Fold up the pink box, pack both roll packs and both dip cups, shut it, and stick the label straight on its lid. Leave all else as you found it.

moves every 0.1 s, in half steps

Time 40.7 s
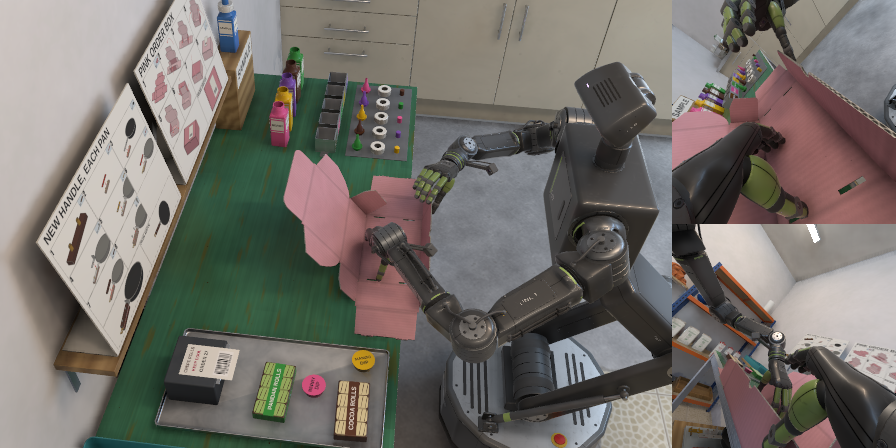C547 R571817568457557430470418452096t509487622i521606624m504606625r487607622l472604602e659827649 L538838539485599503488501401089t515505625i521402626m504402625r488401622l472401605e578794449

Rt505500501 Li503502500
Rt506501501
hold
R500500500 Lt499499500
hold
R503504514 Li503502501
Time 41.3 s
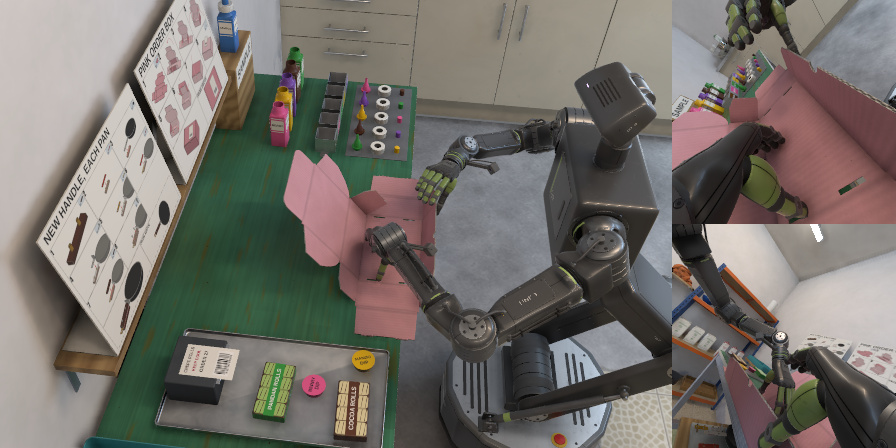C547 R572817568458558430470418450096t515488623i521606624m504606625r487607622l472604602e660827650 L538838539485599503488501401089t515505625i521402625m504402625r488401622l472401605e578794449

R510512540501498498500
R515520562505496496500
R518524569507496497500 Lt500499499
R501518558507492497500e507484514
R465504532508486495500
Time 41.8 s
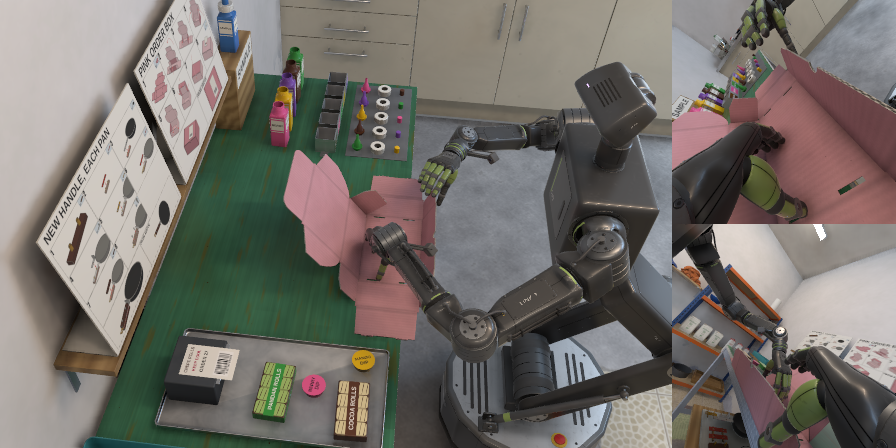C547 R575822582461561431471421446096t515488623i521606624m504606625r487607622l472604602e667824651 L538838539485599503488501401088t515504624i521402625m504402625r488401622l472401605e578794449

R437494505508480495500 Li503502501
R430492486508476495500 Lt500500501
R437492471508476495500 Lt500501501
R449490457508474495500
R462492444507472493500t498501500
